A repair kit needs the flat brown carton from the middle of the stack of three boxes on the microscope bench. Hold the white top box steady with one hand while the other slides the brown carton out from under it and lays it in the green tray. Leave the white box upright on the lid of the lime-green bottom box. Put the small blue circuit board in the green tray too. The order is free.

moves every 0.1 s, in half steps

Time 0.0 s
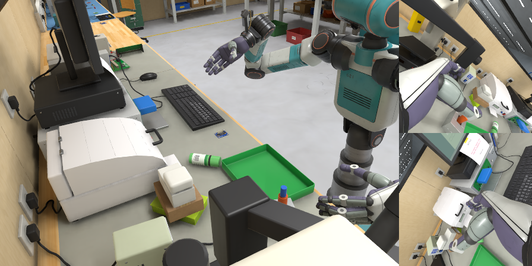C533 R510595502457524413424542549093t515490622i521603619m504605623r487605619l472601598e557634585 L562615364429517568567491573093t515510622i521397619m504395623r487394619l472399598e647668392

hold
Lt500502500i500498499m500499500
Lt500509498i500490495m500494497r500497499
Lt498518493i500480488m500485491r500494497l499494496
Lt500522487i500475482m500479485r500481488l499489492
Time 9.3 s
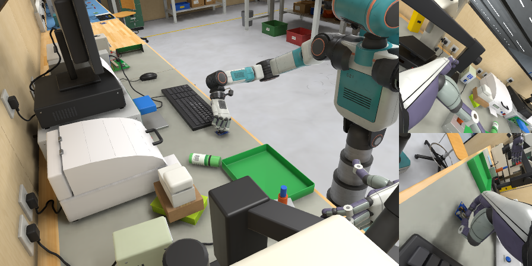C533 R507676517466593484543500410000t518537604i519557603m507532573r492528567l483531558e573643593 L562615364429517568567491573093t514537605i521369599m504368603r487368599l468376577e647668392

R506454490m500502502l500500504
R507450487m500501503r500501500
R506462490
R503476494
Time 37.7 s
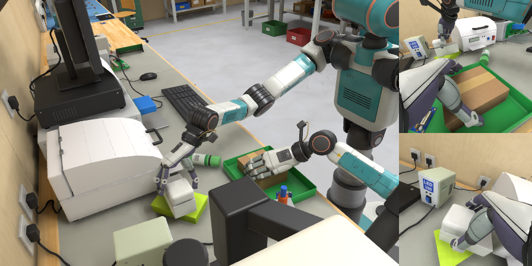C533 R472654411501591459408485464091t514494622i521601620m504599623r487598620l472596601e545634501 L541669446470583546594517531093t515523616i522386612m504382614r487381612l471387590e641657382

Rr500505500 Li500498499
Lm500500501r501501500
hold
hold
hold
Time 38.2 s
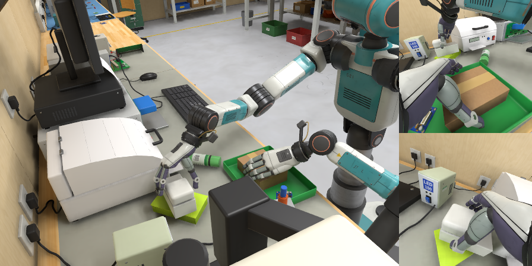C533 R472654411501591459408485464093t515493622i521601619m504602623r487603620l471600599e545635501 L541669446470583546594517531093t515524616i522384611m504382615r488382612l471387589e641657382

R501486502t500497501i500502500m500503500r500503500l500502499 L502486496t500503498i500496497m500497497r500496497l500497497
R504468507 L505472493t500506494i500494495m500494495r500494495l499495495
R508448518t500498500 L507452489
R515438531i500501500e484492529 L513436483
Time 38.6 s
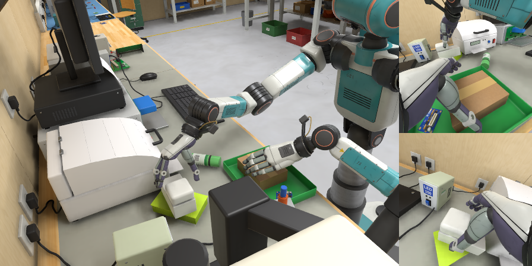C533 R473646413501591459408485465093t515490622i521603619m504605623r487606619l471601598e544634503 L542661444470583547594517531093t511529612i522378607m504377611r488376607l470382585e640655380

R529436550 L522422474
R540440571 L531416469
R544448578 L534418467
R540454571 L535426469
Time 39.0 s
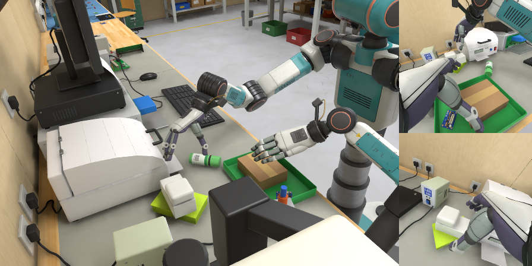C533 R481634428500591459408485465093t515490622i521603619m504605623r487606619l471602598e542637515 L548644437470583546594517531093t514529610i522378606m504376610r488376607l470382584e641645373

R531468551 L527446475
R520480532 L517466486
R509492516 L506484494
hold
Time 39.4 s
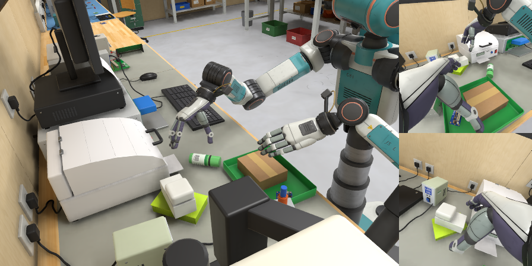C533 R485631434501591459408485465093t515490622i521603619m504605623r487606619l471602598e541638522 L552637434470583546594517531093t514529610i522378606m504376610r488376607l470382584e644639369

hold
hold
hold
R501498502
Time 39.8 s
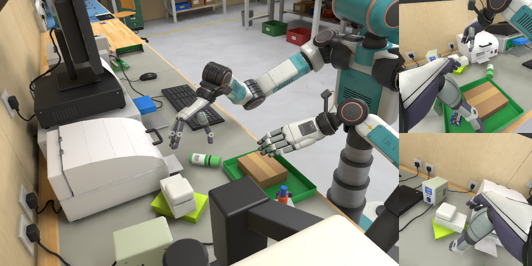C533 R485631434501591459408485465093t515490622i521603619m504605623r487606619l471602598e541638521 L551637434470583546594517531093t514529610i522378606m504376610r488376607l470382584e644639369

hold
hold
hold
hold
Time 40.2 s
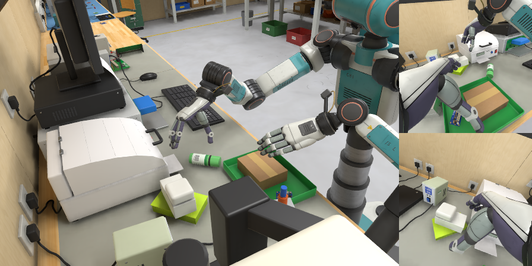C533 R485631434501591459408485465093t515490622i521603619m504605623r487606619l471602598e541638522 L551637434470583546594517531093t514529610i522378606m504376610r488376607l470382584e644639369

done
